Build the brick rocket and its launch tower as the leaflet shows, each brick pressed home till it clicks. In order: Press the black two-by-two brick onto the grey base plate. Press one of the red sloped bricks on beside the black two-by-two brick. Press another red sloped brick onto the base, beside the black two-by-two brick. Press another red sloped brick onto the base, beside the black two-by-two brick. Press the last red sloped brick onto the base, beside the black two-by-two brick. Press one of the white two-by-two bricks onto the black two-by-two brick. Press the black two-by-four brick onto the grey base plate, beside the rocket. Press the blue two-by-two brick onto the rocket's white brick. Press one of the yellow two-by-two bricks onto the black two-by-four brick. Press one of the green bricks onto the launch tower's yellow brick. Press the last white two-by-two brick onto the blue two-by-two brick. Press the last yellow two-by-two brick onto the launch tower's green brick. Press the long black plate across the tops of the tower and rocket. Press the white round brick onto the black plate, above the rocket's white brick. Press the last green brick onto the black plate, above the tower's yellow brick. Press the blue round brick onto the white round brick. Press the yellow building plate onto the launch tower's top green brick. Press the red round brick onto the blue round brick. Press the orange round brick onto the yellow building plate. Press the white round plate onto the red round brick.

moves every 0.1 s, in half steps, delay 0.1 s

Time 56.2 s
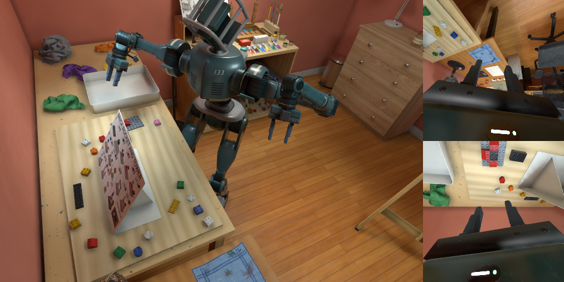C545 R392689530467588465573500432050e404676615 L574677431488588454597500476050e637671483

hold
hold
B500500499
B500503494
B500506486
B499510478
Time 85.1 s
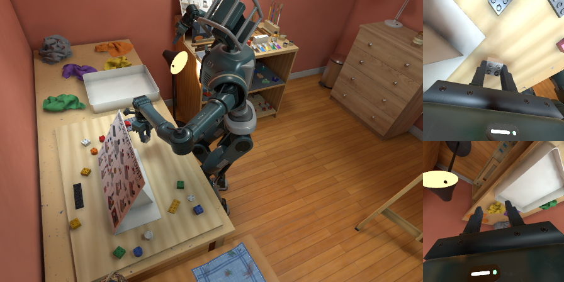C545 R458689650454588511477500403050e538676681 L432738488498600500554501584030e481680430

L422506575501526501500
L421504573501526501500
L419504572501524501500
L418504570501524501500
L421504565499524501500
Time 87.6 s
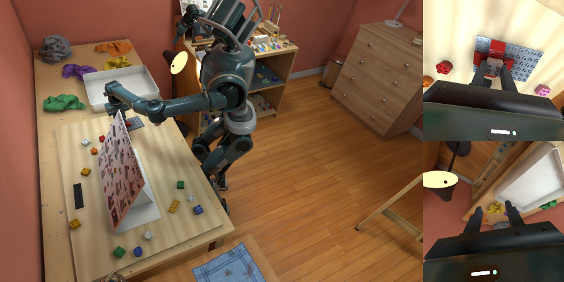C545 R458689650453588511477500403050e538676681 L395745523500600500583500555030e453684475

L504526499500500497500
L504524499
L504520499
L503512500499500499500
L500506500
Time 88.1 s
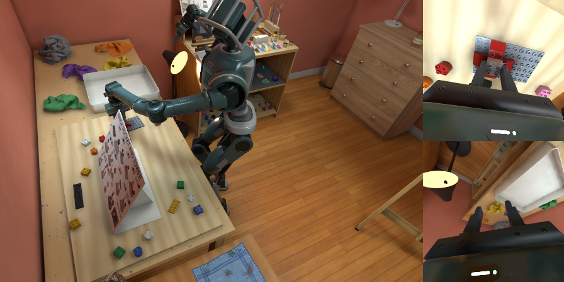C545 R458689650453588511477500403050e538676681 L395746523500600500583500555030e453684475

L500504500500500500500
hold
hold
L500502500500500500512
L500496500
L500472500
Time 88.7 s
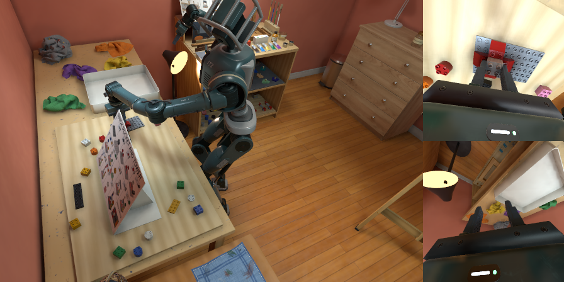C545 R458689650453588511477500403050e538676681 L395746523500600500583500555030e453684475

L503450494499502499510
L520456463489508494500
L537478431482514489500
L544500415479518486500
L544518418479518486500
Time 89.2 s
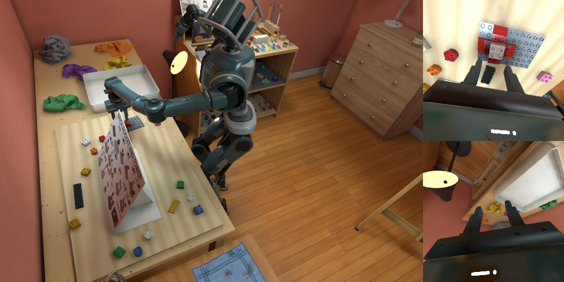C545 R458689650453588511477500403050e538676681 L399738515503600493586501551049e454680469

L533526439483512491500
L521526461489506494500
L511516482494504497500
L505506493
hold
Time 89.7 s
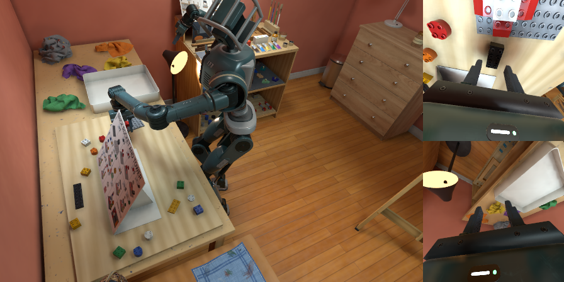C545 R458689650454588511477500403050e538676681 L407743501509598480591500541049e457681461

hold
L497516500500498497500
L499532499500498497496
L500538500
L500536500500500500496
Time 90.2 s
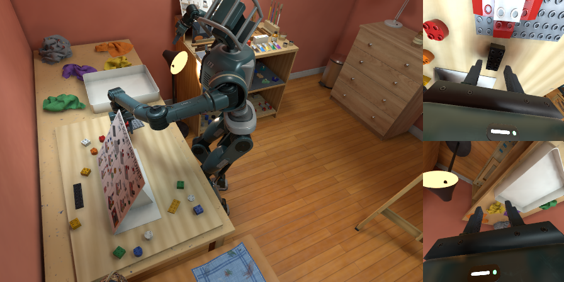C545 R458689650454588511477500403050e538676681 L407746501510597480591499542045e457682462

L500524500
L500514500
hold
hold
L500500500500500500460
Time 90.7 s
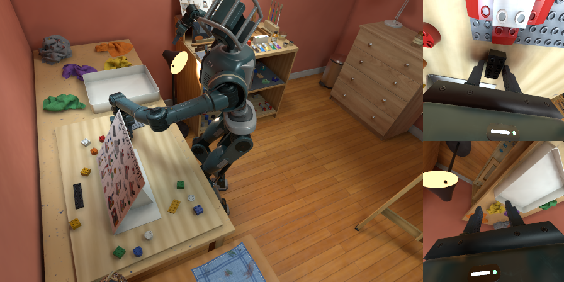C545 R458689650454588511477500403050e538676681 L407752501510597480591499542041e457685463

hold
hold
hold
hold
hold
L503478503
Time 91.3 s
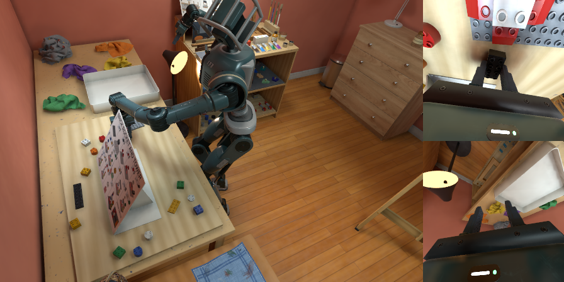C545 R458689650454588511477500403050e538676681 L407752501510597480591499542030e457685463

L507456507500498500500
L522448526500494500500
L539450548500492500500
L549460564500492500500
L547474574500490500500
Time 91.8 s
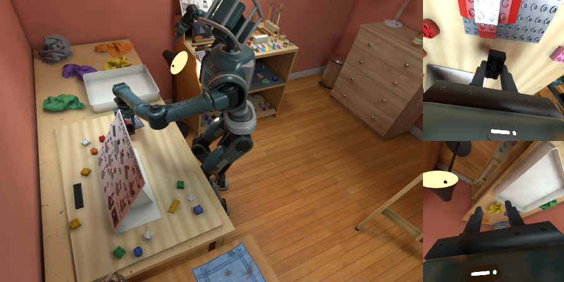C545 R458689650454588511477500403050e538676681 L413741508511597480589500546030e457681462

L528490583499490499500
L508502588500490497500
L493514583501490499500
L485522569501492501500
L485526549
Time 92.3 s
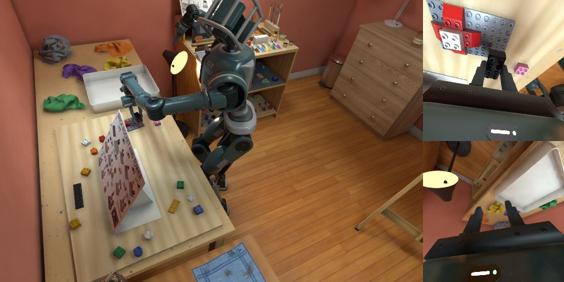C545 R458689650454588511477500403050e538676681 L417741530514597481584499554030e453682477

L490528531
L497526514
L498522504500498500500
L500512500
L500504500500500500500
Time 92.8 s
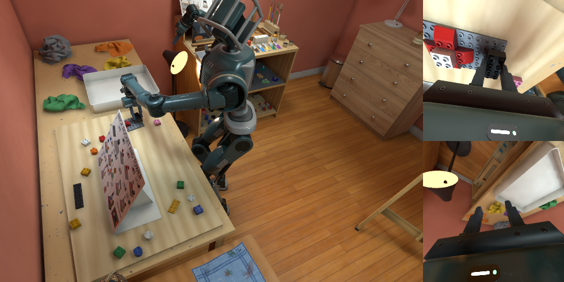C545 R458689650454588511477500403050e538676681 L415747536514597482583499556030e452685486

hold
hold
L501504499
L503506497
L502508496
L500508497
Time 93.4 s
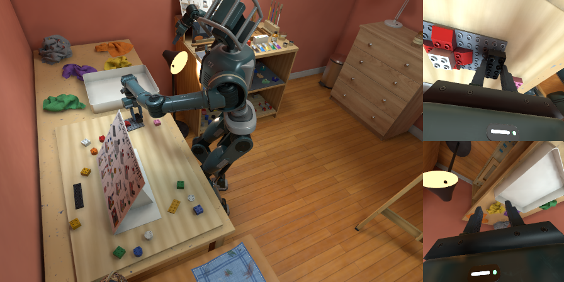C545 R458689650454588511477500403050e538676681 L415748536514597482583499555030e452685485

L500508500
L500508500
L500512500499502501500
L500514500
L504524499500500500500
